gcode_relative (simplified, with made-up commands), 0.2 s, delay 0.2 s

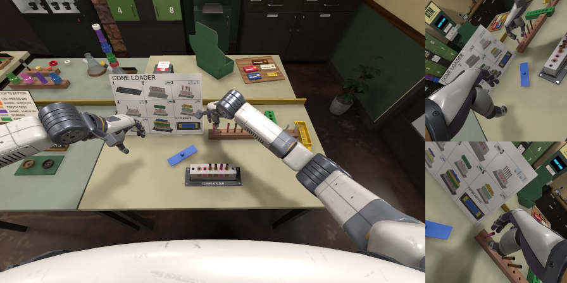R 627 -4 124, 0 1 -100, 94 35 1, 26, tips 15 26 124, 24 67 126, 7 68 125, -10 40 66, -21 39 59. L 464 267 215, 0 0 -100, -91 41 0, 59, tips 15 -9 124, 24 -84 126, 6 -84 125, -10 -40 66, -22 -39 60. Base. Head 0 55. Camera 122 0 706, 57 0 -82, 0 -100 0

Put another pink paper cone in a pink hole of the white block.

T1 G91 G1 X0.4 Y-0.1 Z-8.8
T2 G91 G1 X0.0 Y0.0 Z0.0 A0.0 B0.0 C0.0 S59.9
